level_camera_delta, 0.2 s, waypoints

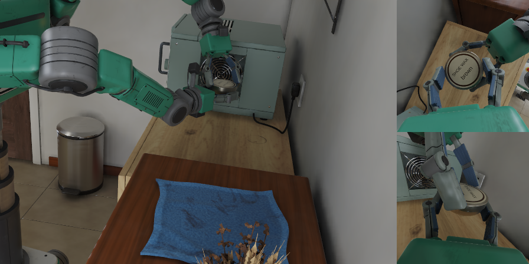R 112 405 1181, 65 1 76, 76 -1 -65, 71. L 110 377 1178, 28 80 -53, -88 0 -47, 75. Camera 592, 4 41 91, 99 -10 0

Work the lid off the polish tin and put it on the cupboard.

R498499501500496500484 L499499498500494500480
